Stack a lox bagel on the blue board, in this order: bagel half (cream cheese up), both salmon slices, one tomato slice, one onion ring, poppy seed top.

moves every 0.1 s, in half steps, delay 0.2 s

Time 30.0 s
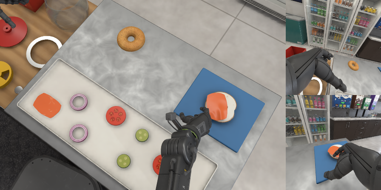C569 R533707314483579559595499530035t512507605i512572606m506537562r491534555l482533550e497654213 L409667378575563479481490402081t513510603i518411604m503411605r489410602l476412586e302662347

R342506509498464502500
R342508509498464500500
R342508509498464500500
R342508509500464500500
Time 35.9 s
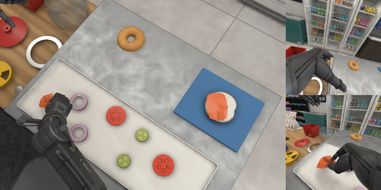C569 R426706321446581525543500590000t514532603i514548604m506537554r492535548l482535543e483686228 L409667378575563479481490402081t513510603i518411604m503411605r489410602l476412586e302662347

hold
R500500498
hold
Ri500495499
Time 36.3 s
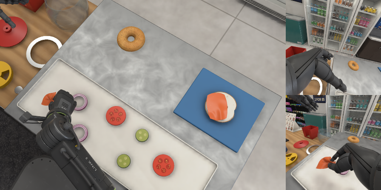C569 R430702321446581525542501591000t513532604i514548604m506538553r492536547l482535543e487682228 L409667378575563479481490402081t513510603i518411604m503411605r489410602l476412586e302662347

hold
Rr500500501
hold
hold
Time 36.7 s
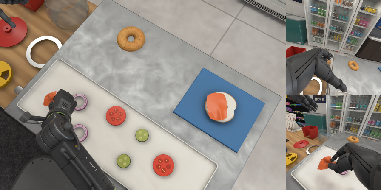C569 R430702321446581525542500591000t513532604i513548605m506538553r492536547l482535543e487681228 L409667378575563479481490402081t513510603i518411604m503411605r489410602l476412586e302662347

hold
hold
hold
hold
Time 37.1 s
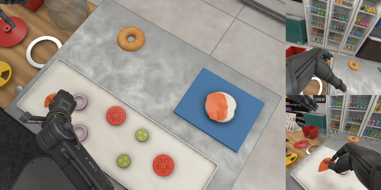C569 R430702321446581525542500591000t513532604i513548605m506538553r492536548l482535543e487681228 L409667378575563479481490402081t513510603i518411604m503411605r489410602l476412586e302662347

hold
hold
hold
hold
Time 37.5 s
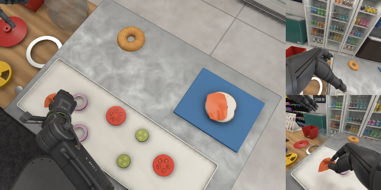C569 R430702321446581525542500591000t513532604i513548605m506538553r492536548l482535543e487681228 L409667378575563479481490402081t513510603i518411604m503411605r489410602l476412586e302662347

hold
hold
hold
hold
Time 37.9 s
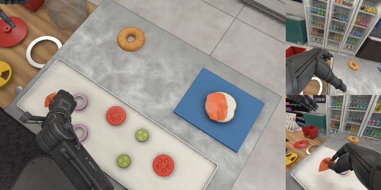C569 R430702321446581525542500591000t513532604i513548605m506538553r492536548l482535543e487681228 L409667378575563479481490402081t513510603i518411604m503411605r489410602l476412586e302662347

R534500499500508500500
R570498499500516500500t500505499m500499501l500500501
R611498499502524500500t500504499i501496499
R635496497502530500500m500499502r500499501
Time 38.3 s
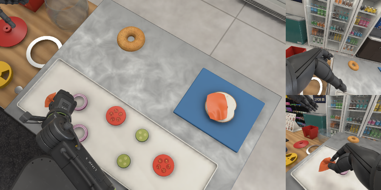C569 R430702321446581525543500590000t513532604i513548605m506538553r492536548l482535543e487681228 L409667378575563479481490402081t513510603i518411604m503411605r489410602l476412586e302662347

R647494498502534500500l501499501
R653494499502536500500i500497499
R653492499502536500500m500500501
R655494499502536500500t500504499i500496499l500500501
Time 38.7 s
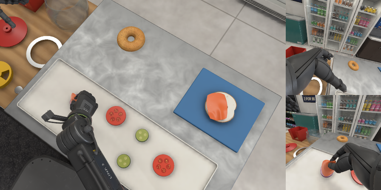C569 R449701322450580533555500583000t513533604i514548605m506537555r492535549l482535544e492671220 L409667378575563479481490402081t513510603i518411604m503411605r489410602l476412586e302662347

R655492499502536500500t501505499
R655494499502536500500t501504499e516436481
R655492499502538498500t501505498i501495498e513446489
R655492499502538498500t501506498i501493498m500501499l500501499
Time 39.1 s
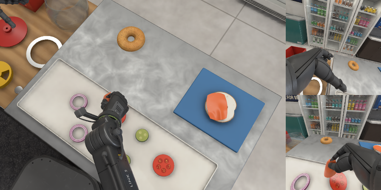C569 R473700322457580542570500572000t513533604i513548605m506537555r492535549l482534545e496659214 L409667378575563479481490402081t513510603i518411604m503411605r489410602l476412586e302662347

R653492499502538498500t501507498i501492498r499501499
R653492499502536500500t501508498i501491497m500501498l500501498
R653494499502536500500t501509497r500501498
R655494499502536500500t501510497i502491496
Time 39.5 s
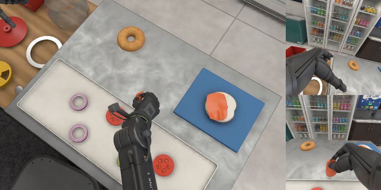C569 R497699323466579551582500557000t513533604i513547605m506538555r492535549l482535544e497653213 L409667378575563479481490402081t513510603i518411604m503411605r489410602l476412586e302662347

R655496501502538500500
R653496501500538500500
R653500501500538498500m500500499
R651502500500538498500
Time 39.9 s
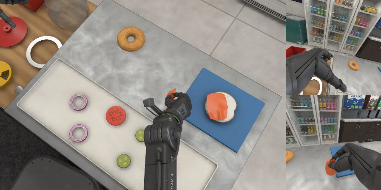C569 R522697323475578557592500540000t513534604i514548605m506538553r492536547l482535543e498654215 L409667378575563479481490402081t513510603i518411604m503411605r489410602l476412586e302662347

R649508498502536498500
R641514496502534500500
R612528489500528500500
R578540479500520500500
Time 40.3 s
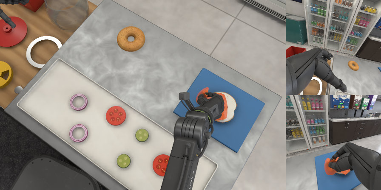C569 R546697323487578561598500522000t512535604i514548605m506538553r492536547l482535543e498660222 L409667378575563479481490402081t513510603i518411604m503411605r489410602l476412586e302662347

R543546472
R521548468
R507548469t501507498i500491497
R503546470t501503499i500494499m500500501e498500484
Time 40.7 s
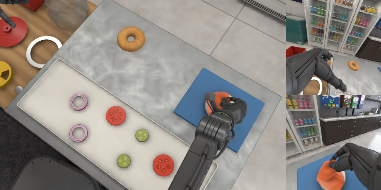C569 R562702321493578563600501510000t512535604i514548605m506538552r492536547l482535543e497665229 L409667378575563479481490402081t513510603i518411604m503411605r489410602l476412586e302662347

R501546474t501502499i500495499m500499502r500499502l501499501
R500542478m500500502l500500501
R500530484t501500500i500499499l501499502
R499518490t501493501i500506500m500498504r500498503l501499505
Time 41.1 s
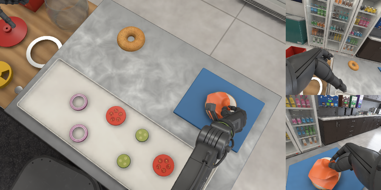C569 R563709316494578563600500509000t512533604i513548606m506538553r492536547l482535543e496666227 L409667378575563479481490402081t513510603i518411604m503411605r489410602l476412586e302662347

Rt501489501i499510500m499499504r500499505l500499503
Rt500489500
Rm500500502r500500503l500500501
Rm500500502
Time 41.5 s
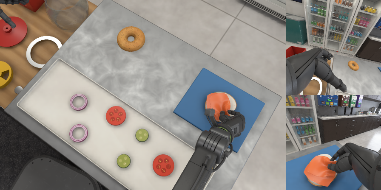C569 R563712314494578563600500509004t513527605i513552605m506536557r492534551l482534547e496666227 L409667378575563479481490402081t513510603i518411604m503411605r489410602l476412586e302662347

Rt500499500m500500502r500500502l500500501
Rm500500502l500500501
Rm500500502l500500501
Rm500500502l500500501
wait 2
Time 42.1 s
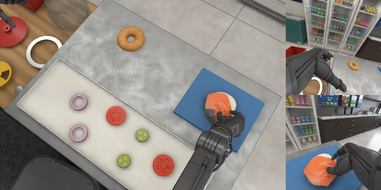C569 R563713314494578563600500509014t512521605i513558605m505536562r492534555l482534549e496666227 L409667378575563479481490402081t513510603i518411604m503411605r489410602l476412586e302662347

R492482495l501499501
R481468490498498498500t500498500i500502500
R445460487495490491500
R405466487491478487500
R370480489488468483500
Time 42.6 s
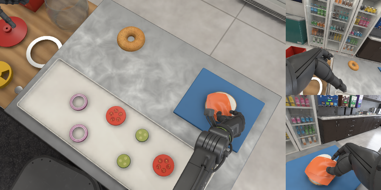C569 R562710314495578562600500509015t512520605i513559605m505536562r492534556l482533550e496665225 L409667378575563479481490402081t513510603i518411604m503411605r489410602l476412586e302662347

R350490494486462481500
R342500495484460478500
R338504496484460478500e504436462
R338508496482458478500e504442474
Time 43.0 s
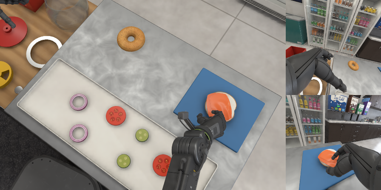C569 R544706312494582556597491524017t512519605i513560605m505536562r492534556l483533550e497658214 L409667378575563479481490402081t513510603i518411604m503411605r489410602l476412586e302662347

R338510496482458480500e505450486
R340510497482458480500
R340510497484458480500
R340510497484458480500
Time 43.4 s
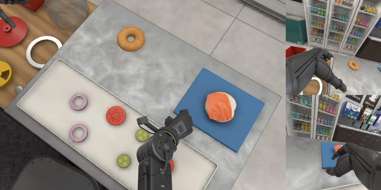C569 R520707311493588547588483544017t512519605i513560605m505536562r492534556l483533550e497650209 L409667378575563479481490402081t513510603i518411604m503411605r489410602l476412586e302662347

R340510497484460478500
R340510497484460478500
R344510497484460478500
R360508496486464481500
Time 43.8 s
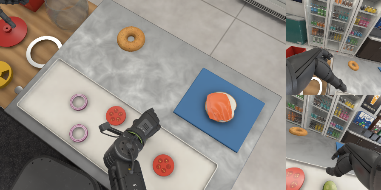C569 R495709310495593537574478563017t512519605i513560605m505536562r492534556l483533550e496651208 L409667378575563479481490402081t513510603i518411604m503411605r489410602l476412586e302662347

R384506497487470485500
R422504498491480489500
hold
R482502498
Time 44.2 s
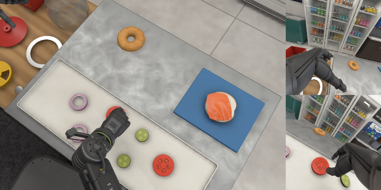C569 R475710310499596530559477577017t512519605i513560605m505536562r492534556l483533550e493663210 L409667378575563479481490402081t513510603i518411604m503411605r489410602l476412586e302662347

hold
hold
hold
R498524500500498502500
R498544502
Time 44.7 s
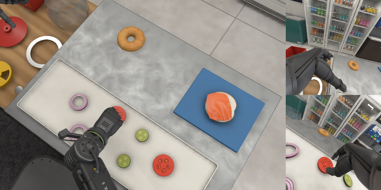C569 R471710310500596528556477579017t512519605i513560605m505536562r492534556l483533550e492666211 L409667378575563479481490402081t513510603i518411604m503411605r489410602l476412586e302662347

R498556504
R500554504502500502500
R500544502
R500534504
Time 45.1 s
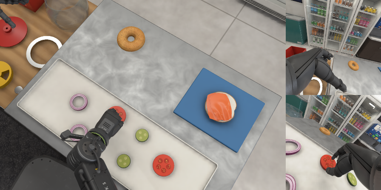C569 R471716310499596528556478580017t512519605i513560605m505536562r492534556l483533550e491669211 L409667378575563479481490402081t513510603i518411604m503411605r489410602l476412586e302662347

R507522513
R516514524e504508518
R523506532
R525506535502500498500
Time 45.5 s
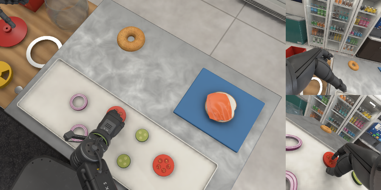C569 R472721312498596529556478580017t512519604i513560605m505536562r492534556l483533550e488673211 L409667378575563479481490402081t513510603i518411604m503411605r489410602l476412586e302662347

R518504524513500491500
R509502511526500482500
R500500498537500475500
R497500494541500472500
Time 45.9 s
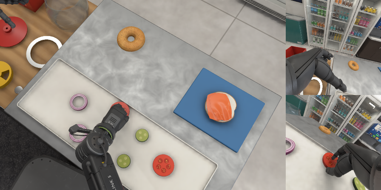C569 R475721316500595531556474579017t513518604i513560605m505536562r492534556l483533550e489674214 L409667378575563479481490402081t513510603i518411604m503411605r489410602l476412586e302662347

R495498491543500470500t499502500
R493492491543502468500e446538457
R493484491543502470500
R495474493541502470500
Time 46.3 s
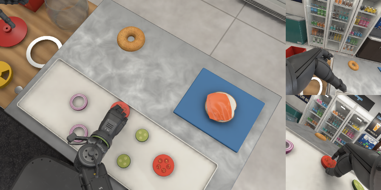C569 R475720316512586550550452572018t513518605i513560605m505536562r492534556l483533550e484678208 L409667378575563479481490402081t513510603i518411604m503411605r489410602l476412586e302662347

R496468496539500474500t500503500
R498464498537500475500t500504500
R502464502532500477500
R505466509530500479500t500504500i500497500
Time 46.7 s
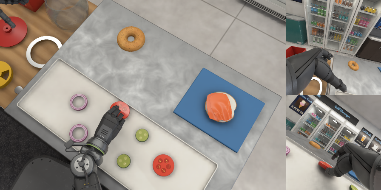C569 R475715316524571566542431559018t513518605i513560605m505536562r492534556l483533550e476684203 L409667378575563479481490402081t513510603i518411604m503411605r489410602l476412586e302662347

R511472515522500484500t500506499i500494499m500500499r500500499l500500499
R514482519t500503500i500497500m500501500r499500500l499500500
R516498522t500502499i500498499m500501500l500501500
R516512522t500503499i501496499m500500499r500500499l500500499
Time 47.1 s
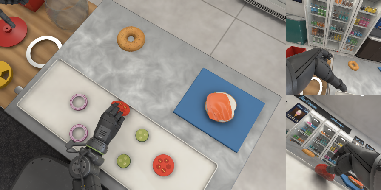C569 R476709317531558575534419548010t513523604i513556605m505536562r492534555l482533550e471687201 L409667378575563479481490402081t513510603i518411604m503411605r489410602l476412586e302662347

R513522515t499502500i500496500m500500501r501500500l501500500
R507522509t500502500i500498500m500499500r500500499
R502518502t499499501i499502501m500500501r500500501l500500501
R500514498t500503501i500497501
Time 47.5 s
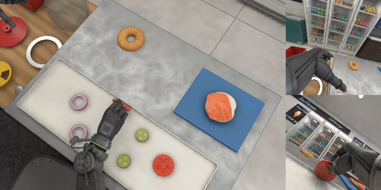C569 R478710321532556576533418547006t513526604i513553605m505537562r492534555l482533549e471689204 L409667378575563479481490402081t513510603i518411604m503411605r489410602l476412586e302662347

R498510496
R498508496t500505500i501494500
Rt500507498i501494498m500500499r500500499l500500499
R498504498t500508498i501493498m500500497r500500497l500500498
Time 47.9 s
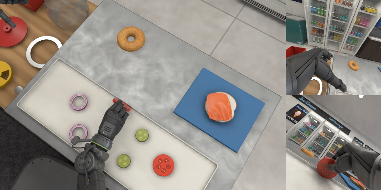C569 R478712321532556576533418547003t513528605i513551606m505537562r492534556l482533550e470690205 L409667378575563479481490402081t513510603i518411604m503411605r489410602l476412586e302662347

R498504498i501493498
R498502498m500500497l501500498
R498492498m500500497r500500498l501501498
R500476498i501495498r500500498
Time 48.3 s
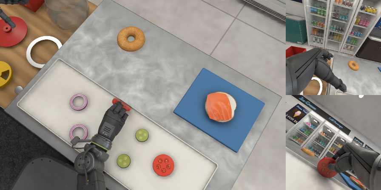C569 R478713321532557576533418547000t512530605i513548606m506537560r492534553l482533548e470690205 L409667378575563479481490402081t513510603i518411604m503411605r489410602l476412586e302662347

R506456499t501505499i501496499r500501498e528476497
R514438499i500497499r500501500
R534434499m500500501
R548440499t500504499r500500501l500500501
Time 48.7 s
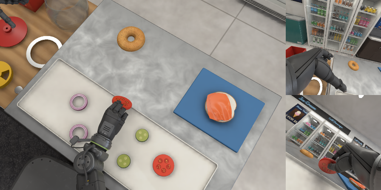C569 R478709321532557576533418547000t512530605i514548605m506537557r492534551l482534547e471689204 L409667378575563479481490402081t513510603i518411604m503411605r489410602l476412586e302662347

R544458498m500500502
Ri500498500r500499501l500499501
Rt500503499m500500502
Rr500500501l500500501
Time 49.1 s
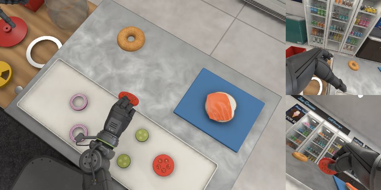C569 R485700321531557576533418547000t512530605i513548605m506537559r492535552l482534547e477682203 L409667378575563479481490402081t513510603i518411604m503411605r489410602l476412586e302662347

Rt500504499l500500501
hold
Rr500500501
Rm500500501
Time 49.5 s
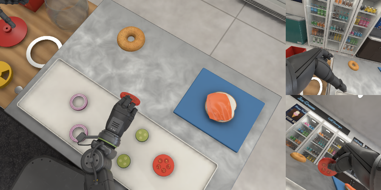C569 R486699321532557576533418547001t512530605i513549606m506537560r492534553l482533548e478681203 L409667378575563479481490402081t513510603i518411604m503411605r489410602l476412586e302662347

hold
R500504498
hold
hold
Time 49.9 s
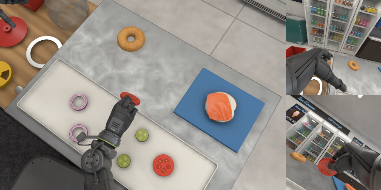C569 R486699321532557576533418547000t512530605i513549606m506537561r492534554l482533549e478681203 L409667378575563479481490402081t513510603i518411604m503411605r489410602l476412586e302662347

hold
hold
R530498499500506500500
R562496500500514502500
R600494502498520502500e527476515
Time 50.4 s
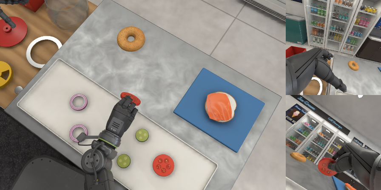C569 R486699321532557576533418547000t512530605i513549606m506537561r492534554l482533549e478682203 L409667378575563479481490402081t513510603i518411604m503411605r489410602l476412586e302662347

R624492502498526504500e532474519
R640492504496528504500e534474523
R646490502498530504500e532480527
R648492502496532504500e529484533
